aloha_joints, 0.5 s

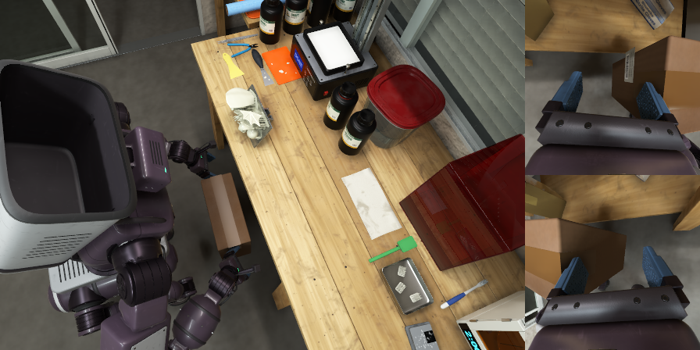R joints 9 40 -12 134 26 -49 31, 474 -213 597, 51 41 -75, 18 -91 -37, 87. L joints 12 27 -14 136 6 -62 25, 487 189 606, 58 -23 -78, -19 -97 15, 87. Torso joints 56. Camera 415 -428 1898, 18 36 -91, 93 -36 5
[0.217, 0.476, -0.250, 2.378, 0.111, -1.088, 0.438, 0.92, 0.163, 0.697, -0.206, 2.334, 0.447, -0.857, 0.541, 0.93, 0.056]

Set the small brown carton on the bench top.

[0.163, 0.450, -0.301, 2.306, 0.181, -1.098, 0.421, 1.00, 0.133, 0.674, -0.287, 2.268, 0.489, -0.889, 0.536, 1.00, 0.109]
